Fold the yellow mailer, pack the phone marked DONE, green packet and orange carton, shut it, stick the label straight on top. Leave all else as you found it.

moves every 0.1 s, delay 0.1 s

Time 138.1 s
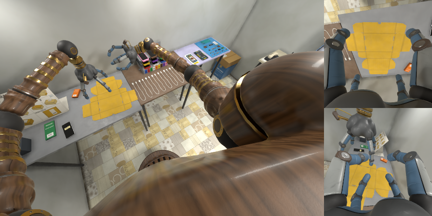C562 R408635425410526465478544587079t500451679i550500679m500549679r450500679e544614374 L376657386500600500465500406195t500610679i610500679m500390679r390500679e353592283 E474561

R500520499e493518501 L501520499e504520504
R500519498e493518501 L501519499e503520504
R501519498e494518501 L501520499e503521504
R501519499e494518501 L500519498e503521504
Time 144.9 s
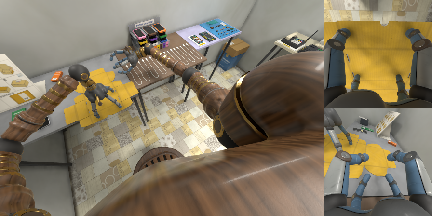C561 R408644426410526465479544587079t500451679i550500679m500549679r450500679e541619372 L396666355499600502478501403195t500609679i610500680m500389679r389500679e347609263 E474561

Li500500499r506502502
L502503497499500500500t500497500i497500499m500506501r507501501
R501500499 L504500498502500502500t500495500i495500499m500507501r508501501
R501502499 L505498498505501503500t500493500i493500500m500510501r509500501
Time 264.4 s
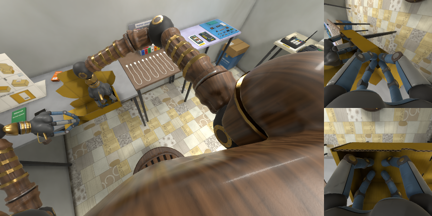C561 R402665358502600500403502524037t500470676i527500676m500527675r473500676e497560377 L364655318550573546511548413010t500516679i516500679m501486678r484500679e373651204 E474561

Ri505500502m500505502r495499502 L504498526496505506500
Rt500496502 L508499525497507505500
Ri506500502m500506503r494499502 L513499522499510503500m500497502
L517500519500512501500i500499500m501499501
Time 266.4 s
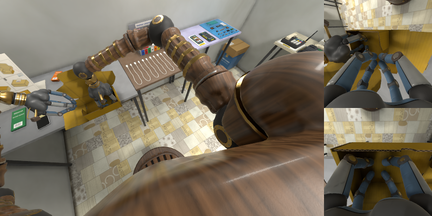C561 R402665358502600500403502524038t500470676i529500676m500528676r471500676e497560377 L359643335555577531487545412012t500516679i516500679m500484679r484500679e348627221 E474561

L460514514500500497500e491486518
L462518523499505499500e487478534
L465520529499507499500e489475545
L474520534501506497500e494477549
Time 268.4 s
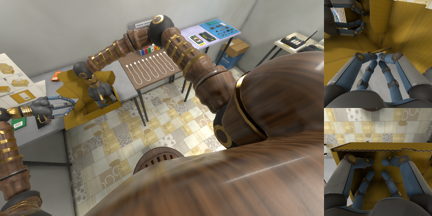C561 R402665358502600500403502524038t500470676i529500676m500528676r471500676e498560377 L348655345552562559526555420012t500516679i514499678m500484679r484500679e362643217 E474561

L512498495492484506500
L513498495492484505500
L515498496493484504500
L516498498494483503500i502502501
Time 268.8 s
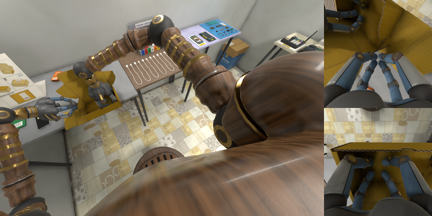C561 R402665358502600500403502524038t500470676i529500676m500528676r471500676e498560377 L352655342531573562541548423012t500516679i515500679m500484679r484500679e367647212 E474561

L518498499494483502500
L521499502495484502500
L523500506497485501500
L524500512499488500500e510508511
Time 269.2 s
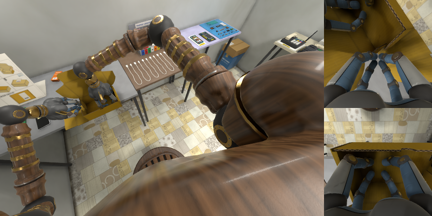C561 R402665358502600500403502524038t500470676i529500676m500528676r471500676e497560377 L359654342512579561559544432012t500516679i516501679m500484679r484500679e372652213 E474561

L523500517500490500500i502500501e507505514
L519501521501492500500e504503518
L516501524501493500500i503499501
L510501518i500499500
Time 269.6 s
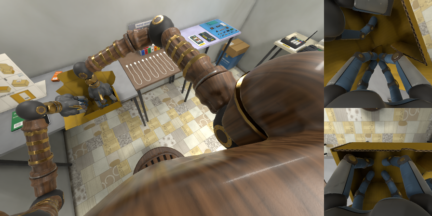C561 R401665358502600500403501524038t500470676i529500676m500528676r471500676e497560377 L367654349502579561569543442011t500516679i516501679m499485679r484500679e376655219 E474561

L504500507500499501500
L500500501i498499499
L500500500500500500500m502496502
hold
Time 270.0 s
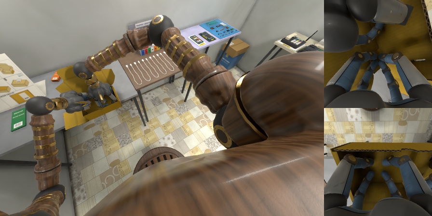C561 R401665358502600500403501525038t500470676i529500676m500528676r471500676e497560377 L370655353499579562571544445009t500516679i517500679m499487678r484500679e375655223 E474561

L501500501m501495502
hold
Lm502494503
L501497498
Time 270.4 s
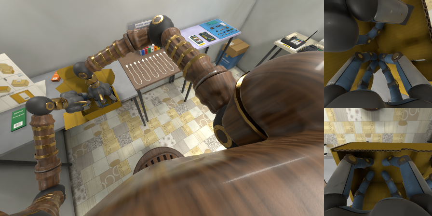C561 R401665358502600500403501525038t500470676i529500676m500528676r471500676e497560377 L370655354499579562571544445009t500516679i516500679m499487678r484500679e376655223 E474561

L504485486m502493503
L505473473
L497469466501501500500
L488473464502502500500m499502499e496496477
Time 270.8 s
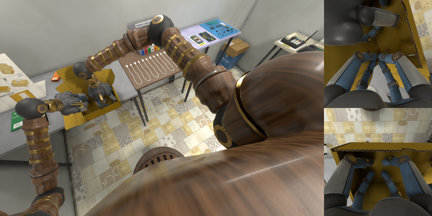C561 R401665358502600500403501525038t500470676i529500676m500528676r471500676e497560377 L371647345499578562571544445016t500516679i516500679m501480680r484500679e375655220 E474561

L482487462504504499500m499504499e509504468
L479500461506505499500e525513464
L478505461506505499500m499502499
L477506461506505500500e539518480
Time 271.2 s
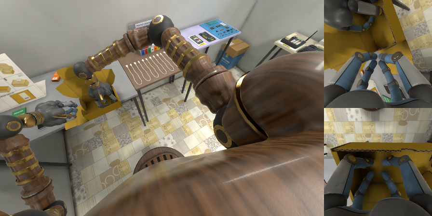C561 R401665358502600500403501525038t500470676i529500676m500528676r471500676e497560377 L363642329503573568568548445013t500516679i516500679m501484680r484500679e381657207 E474561

L477508461506505500500e546522493
L478511461507504499500e546520498
L479514464507503499500e542517504
L483515472507501499500e542517521
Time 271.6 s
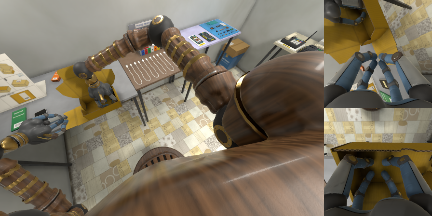C561 R401665358502600500403501525038t500470676i529500676m500528676r471500676e497560377 L353646312508565576565554447012t500516679i516500679m500484679r484500679e401667202 E474561

L489517480506500499500e539515531
L492518484505500499500e533511529
L492518485505499500500e527507524
L491525484507498499500e531506527
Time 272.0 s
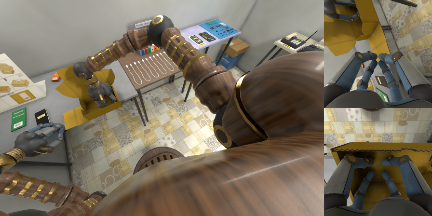C561 R401665358502600500403501525038t500470676i529500676m500528676r471500676e497560377 L347653303509556582566559453012t500516679i516500679m500484679r484500679e419673214 E474561

L490534482509498499500
L494539488508498499500
L497539495506499499500e523500513
L501533504504501499500e514500504
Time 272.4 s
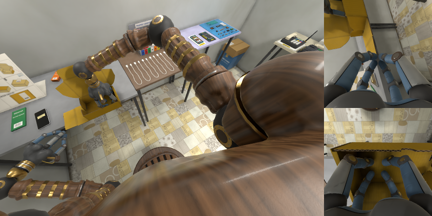C561 R401665358502600500403501525038t500470676i529500676m500528676r471500676e497560377 L344668297507544589568563463012t500516679i516500679m500484679r484500679e434675226 E474561

L503529511504502500500e508500500
L504516519503503500500e499501496
L506502524501505500500
L506490522499506500500
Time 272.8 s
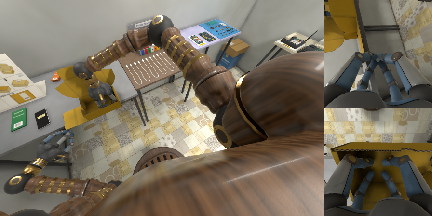C561 R401665358502600500403501525038t500470676i529500676m500528676r471500676e497560377 L345677303512539591567565464012t500516679i516500679m500484679r484500679e437675227 E474561

L505481517498505500500
L505474512497504501500m501500500
L506471510495505502500t500502500i502499501m501499500r498500500
L507474512494508502500i504499501
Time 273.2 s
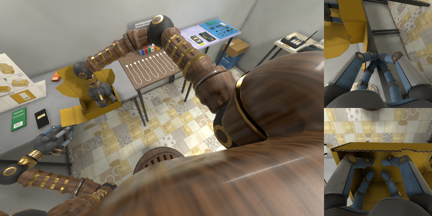C561 R401665359502600500403501525038t500470676i529500676m500528676r471500676e497560377 L347669310519542589563564456012t500516679i514501678m500484679r484500679e430675224 E474561

L507479516495510502500i505498501
L509484519495514502500t500503500i508498502m500497500r497500500
L510488520496516502500t500501500m500498500r499500500
L512491520497517502500t500505500i512497502m500494500r495500500
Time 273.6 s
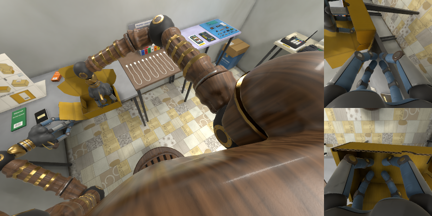C561 R401665359501600500403501524038t500471676i529500676m499528676r470499676e497560377 L350660317533551580551562440017t500519679i517501678m500482679r482500679e413672220 E474561

L512492519499518501500t500501500i508497501m500498500r498500500
L512492518500518501500t500507500i512497501m500493500r493500500
L512492516501518501500t500502500i506498501m500498500r498500500
L512491516502517501500t500507500i510498500m500493500r493500500
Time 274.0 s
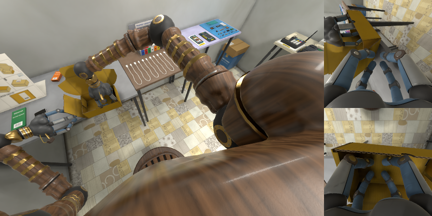C561 R401665359501600500403500524038t500471676i530500676m500529676r470499676e498560377 L356657325552553567531561427026t500523679i527500679m500478679r477500679e395666220 E474561

L512490517503517500500t500502500i505498500m500497500r498500500e466482507
L513489516504517498500t500507500i510498500m500492500r492500500e465479504
L512488514504515497500t500502500i506498501m500497500r497500500e467479504
L513489512504511498500t500507500i511499501m500493500r492500500e478485506
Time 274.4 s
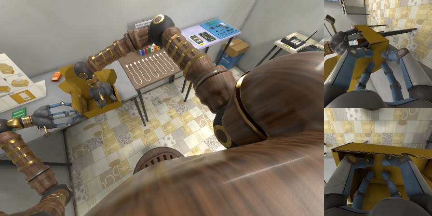C561 R402665358501600500403501524038t500471676i530500676m500528676r470499676e498560377 L362653331569549553512565425037t500529679i533499678m500472678r472500679e380658222 E474561

L514491510503507499500t500510500i515499500m500489500r489500500e490492507
L513493508499503504500t500515500i523498501m500485500r485500500e491493502
L512497507495500510500i525498503e485489496
L510499506493499514500i524498504e483487496
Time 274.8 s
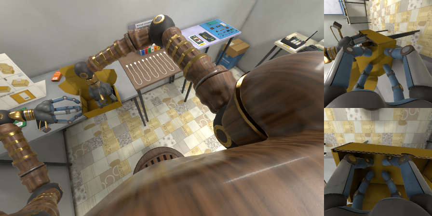C561 R402665359501600500403500524038t500470676i530500676m500528676r470499676e498560377 L366649335573551546502565424061t500541679i540499675m500460678r460500679e373652224 E474561

L508500505492498516500i517500504e485488500
L507501505491498517500e480483498
L506502505491498517500i504502502e476477498
L505503504491498517500i499502502e479479503
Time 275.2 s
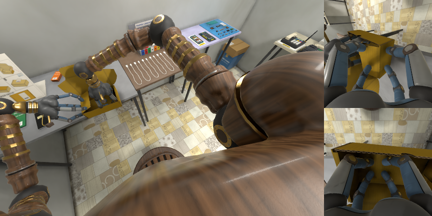C561 R402665358501600500403500524038t500471676i530500676m500528676r470499676e498560377 L368650337558572539489554416070t500545679i559498679m500455679r455500679e364646222 E474561

L505504505491498517500i495502501e479478506
L505504505491498517500i492501501e475471505
L504503504491498516500i490501500e476471509
L504504504492498516500i489501499e476468512
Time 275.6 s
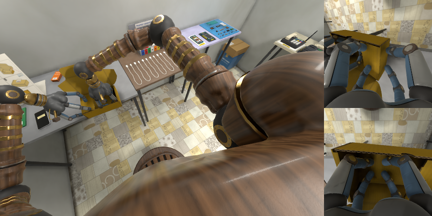C561 R402665358501600500403500524038t500471676i530500676m500528676r470499676e498560377 L369653338536589528480537409070t500545679i556500681m500455678r455500679e354634224 E474561

L504505504492499516500i489501498e477465515
L503502502494499511500i490501498e486476512
Li490500498
L500500500500500501500i491500498
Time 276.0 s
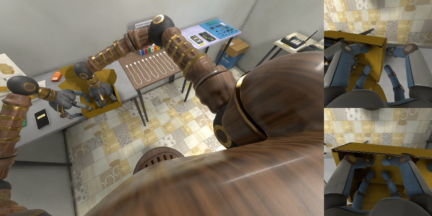C561 R401665358501600500403500524038t500471676i530500676m500529676r470499676e498560377 L370654339519596519476523406070t500545679i548500680m500455678r455500679e345622229 E474561

hold
Li493501498
L500501501i493502498
L501503505497502504500
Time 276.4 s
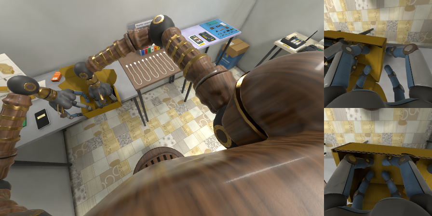C561 R401665358501600500403500524038t500471676i530500676m500529676r470499676e498560377 L370654339519596519476523406070t500545679i545499679m500455678r455500679e345621229 E474561

L502506511493505509500e489475527
L504511513491505512500i495502499e486465532
L504516510492503513500t500498500i498501500m500501500r501500500e492473530
L501515504495502511500t500495500i502500501m500504500r505500500e498487520
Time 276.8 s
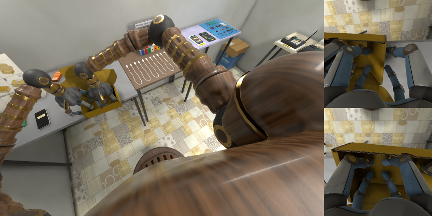C561 R401665358501600500403500524038t500471676i530500676m500528676r470499676e498560377 L370658343507600507469509405070t500545679i541500678m500455678r455500679e341612238 E474561

L499510499497501507500t500494500i503500501m500506500r506500500e500496509
L498506498t500501500m500510500r510500500e500500502
L498502498t500496498i492501498m500505498r506500498
L496500498
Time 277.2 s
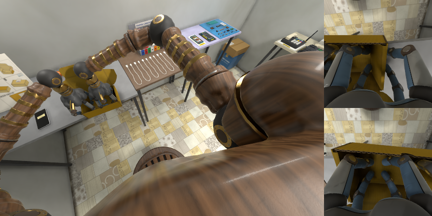C561 R401665358501600500403500524038t500471676i530500676m500528676r470499676e498560377 L369662343498600503467502406061t500541679i543500679m501460679r463500679e340608243 E474561

L496500498
L496500498r499500499
L496500498m499501500
L497500498t500499499i495501498m499502499r501500499
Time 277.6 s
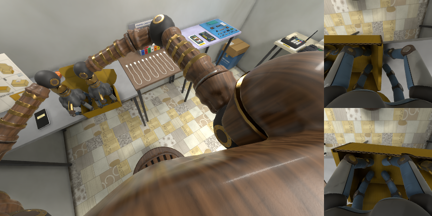C561 R401665358501600500403500524038t500471676i530500676m500529676r470499676e498560377 L367663342498600503467502406055t500537677i538499678m501463677r465500677e340609242 E474561

L498501499t500498499i493501497m499504498r503500499
L498501499t500497499i492502497m499506498r504500499
L497501498i491502497m499507498r504500499
Lt500497499i490502496m499507497r504500498
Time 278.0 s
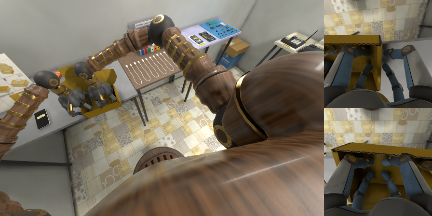C561 R401665358501600500403500524038t500471676i530500676m500529676r470499676e498560377 L367663342499600503467503406052t500535676i538498677m501463677r467500676e340609241 E474561

L498501499i489502496m499509497r504500498
Lt500497499i488502495m498510496r504500498
Lt500497499i487502495m498511496r504500499
Lt500497499i486502495m498511496r504500499
Li486503494m498512495r504500498
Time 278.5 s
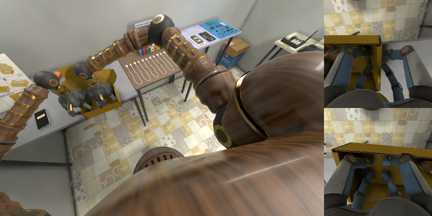C561 R401665358501600500403500524038t500471676i530500676m500529676r470499676e498560377 L367663342499600504467503406048t500531675i536497677m502464676r472500673e339609241 E474561

Lt500497499i485503494m498513495r504500498
Lm498513494
Lt500497498i484503493m498514494r504500498
Li484503493m498514494r504500498
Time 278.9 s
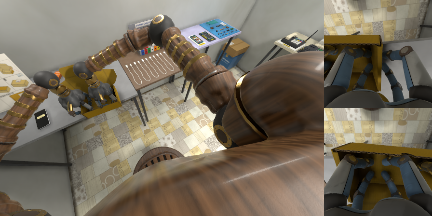C561 R401665358501600500403500524038t500471676i530500676m500529676r470499676e497560377 L367663342499600504467503406042t500528674i534497676m502466676r475500672e339609241 E474561

Lt500497498i483503492m498514493r505500497
Li483504492m497515493r506500497
Lt500498499i482504491m497515493r507500497
Lt500498499i482504491m497515493r507500497
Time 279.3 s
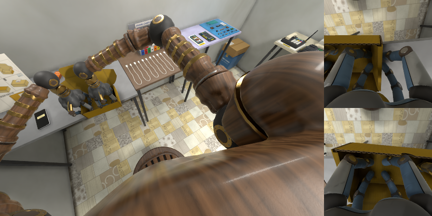C561 R401665358501600500403500524038t500471676i530500676m500529676r470499676e497560376 L367663342499600504467503406037t500525672i532496675m503469674r477500671e339609241 E474561

Lt500497499i483504491m497515493r507500496
Lm497514493r507499496
Lt500497499i485504492m497513493r508499496
Li486504492m497513493r508499496
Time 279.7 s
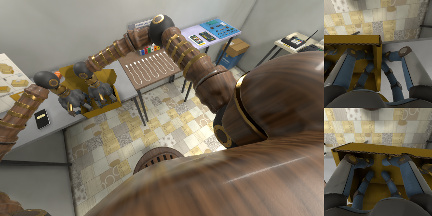C561 R401665358501600500403500524038t500471676i530500676m500529676r470499676e498560377 L367663342499600504467503406028t500523671i525496672m503475672r479501670e340609241 E474561

Lt500497498i486503492m497513493r508499495
Li486503492m497512493r508499495
Lt500491497i480503490m497518491r515499493
Lm498518491r515499493
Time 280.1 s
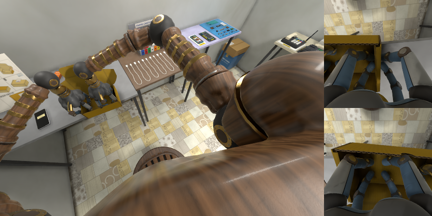C561 R401665358501600500403500524038t500471676i530500676m500529676r470499676e498560377 L367663342499600503467503406023t500521670i521497671m503479671r482501669e340609241 E474561

Lt500491497i482503491m498517491r516499492
Lt500492496i485503492m498515492r516498490
Lt500491496i484503491m497516491r517498490
Lt500491495i483504490m497517490r518498489
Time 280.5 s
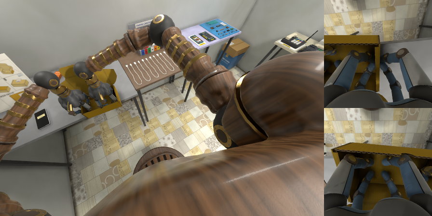C561 R402665358501600500403500524038t500471676i530500676m500529676r470499676e498560377 L366663342498600503467503406012t500516670i515497669m502484669r486502669e340609241 E474561

Lt500490494i482504488m497517489r518497488
L500500499t500492495i484504490m497515490r515497490
L500504499t500497498i491504495m497509495r508496494
L500507499t500499500i495504498m497504498r504496497
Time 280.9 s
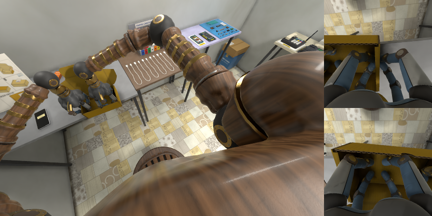C561 R401665358501600500403500524038t500471676i530500676m500529676r470499676e498560377 L366663342498600503467503406011t500516670i515497670m503485670r487503669e340609241 E474561

L500510499t500502501i498505499m497501499r501496499
L500513499t500503502i500505501m497499501r499496501
Lt500504502i502505502m496498502r497496502
Li503505503m497497503r497496503
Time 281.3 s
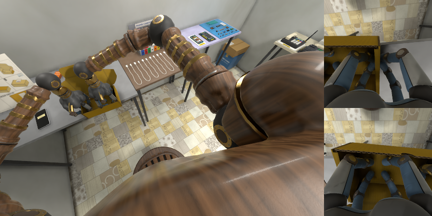C561 R401665358501600500403501524038t500471676i530500676m500529676r470499676e497560377 L366666342498600503467503406015t500518672i516497671m502483671r486502669e340610240 E474561

L501503500t500503502i501503501m498498501r496498503
Lt500500501i498503500m498502500r500499501
Li499503501m498501500r501500501
Lt500499501
Lm499501500
L500502499
L500500499t500503502i503503503m499498502r498499502
L500498500t500508503i510503505m499491504r491499504
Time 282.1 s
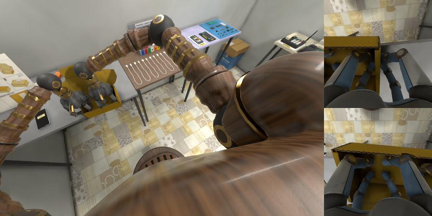C561 R401665358501600500403500524038t500471676i530500676m500529676r470499676e498560377 L366666342498600503467502406018t500519674i516497672m501482672r483501673e340610240 E474561

L500496500t500512504i515503506m499487506r486499505
L501492499i515503505m499488505r488500504
L502475499i513502505e495486505
L501457500t500502501i506500502e491475507
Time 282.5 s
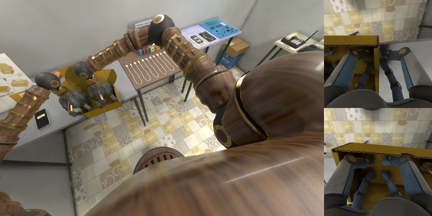C561 R402665358501600500403501524038t500471676i530500676m500529676r470499676e498560377 L366664342498600503467502406039t500530678i528500677m501471678r472500677e340610240 E474561

L498452499501500498500i501500501e485458503
L495457497501500496500t500498500i496500499m500503500r502500500e482448496
L487466495502500493500t500495500i494500499m500505500r504500500e487466486
L480476493504500489500i494500500e494493476
